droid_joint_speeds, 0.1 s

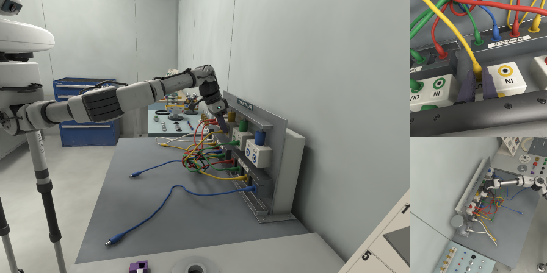R joints 20 103 -82 72 86 -81 34, 902 210 977, 39 13 -91, -34 94 -1, 13. Torso joints 538. Base. Camera 925 -680 1240, -10 94 -32, 99 13 5

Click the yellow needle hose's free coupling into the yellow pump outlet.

[0.01, 0.00, 0.00, 0.02, -0.02, 0.02, 0.00, 0.77, 0.000, 0.000, 0.000, 0.00]
